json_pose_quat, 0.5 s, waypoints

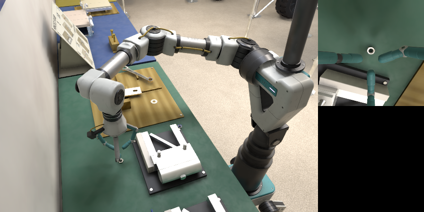R 653 -16 37, 0 0 -100, -12 -99 0, 29, tips 0 -23 166, 18 10 166, -16 9 166. Base. Camera 658 509 730, -21 -72 -66, -96 28 0
{"arm": {"position": [0.653, -0.016, 0.037], "rotation": [0.001, 0.998, -0.061, 0.000], "gripper": 0.029, "thumb": [0.000, -0.023, 0.166], "index": [0.018, 0.010, 0.166], "middle": [-0.016, 0.009, 0.166]}, "base": [0.000, 0.000, 0.000]}

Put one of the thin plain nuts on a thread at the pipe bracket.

{"arm": {"position": [0.652, -0.016, 0.021], "rotation": [0.001, 0.998, -0.062, 0.002], "gripper": 0.028, "thumb": [0.000, -0.021, 0.168], "index": [0.019, 0.011, 0.167], "middle": [-0.019, 0.010, 0.167]}}
